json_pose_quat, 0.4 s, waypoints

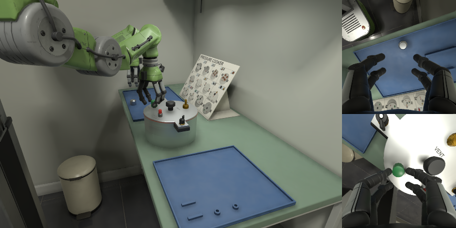R 423 143 155, 0 0 -100, 56 -83 0, 29, tips 18 -22 147, 18 23 146, -18 22 146, -18 -22 146. L 451 490 148, 0 0 -100, 44 90 0, 61, tips 19 38 146, 18 -39 147, -18 -39 146, -18 39 146. Base. Camera 141 -639 465, 39 83 -41, 90 -43 -1
{"right": {"position": [0.423, 0.143, 0.155], "rotation": [0.001, -0.957, -0.291, 0.000], "gripper": 0.029, "thumb": [0.018, -0.022, 0.147], "index": [0.018, 0.023, 0.146], "middle": [-0.018, 0.022, 0.146], "ring": [-0.018, -0.022, 0.146]}, "left": {"position": [0.451, 0.490, 0.148], "rotation": [0.000, -0.228, -0.974, 0.001], "gripper": 0.061, "thumb": [0.019, 0.038, 0.146], "index": [0.018, -0.039, 0.147], "middle": [-0.018, -0.039, 0.146], "ring": [-0.018, 0.039, 0.146]}, "base": [0.000, 0.000, 0.000]}

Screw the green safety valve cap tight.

{"right": {"position": [0.433, 0.136, 0.147], "rotation": [0.000, -0.792, -0.611, 0.003], "thumb": [0.018, -0.023, 0.146], "middle": [-0.018, 0.022, 0.147]}, "left": {"rotation": [0.000, -0.228, -0.974, 0.000], "thumb": [0.019, 0.039, 0.147]}}
